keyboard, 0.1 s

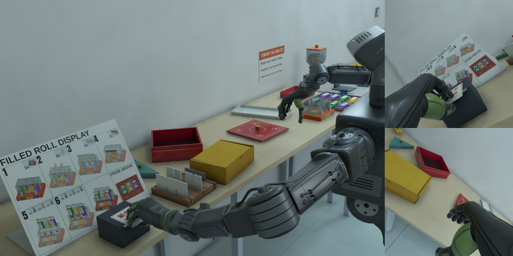R 383 559 1620, -1 100 0, -75 -1 66, 68, tips 15 5 124, 21 88 125, 4 88 125, -12 89 121, -28 91 109. L -187 665 1057, -55 72 43, 57 70 -44, 12, tips 15 -39 125, 21 -64 125, 4 -66 125, -13 -61 122, -28 -53 110. Base. Camera 740, -2 34 94, 100 5 0

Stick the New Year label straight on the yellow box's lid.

L> x12 thumb 0 -1 -1 index 0 1 -1 little 0 -2 0
